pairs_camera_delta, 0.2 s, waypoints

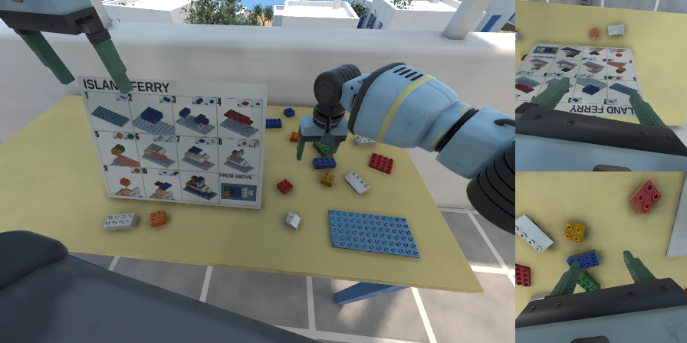R 165 -47 560, 1 62 78, -100 1 0, 78. L -275 -153 321, 0 62 78, -97 -20 16, 110. Base. Head 15 51. Camera 462, 0 -63 -78

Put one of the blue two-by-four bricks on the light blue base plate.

R: position x=+21 y=-4 z=+3 rotation rx=+0.0 ry=-1.3 rz=-1.6 | L: position x=+0 y=+0 z=+0 rotation rx=-0.1 ry=+0.0 rz=+0.0 | base forward=+0 left=+0 turn_left=+0.0
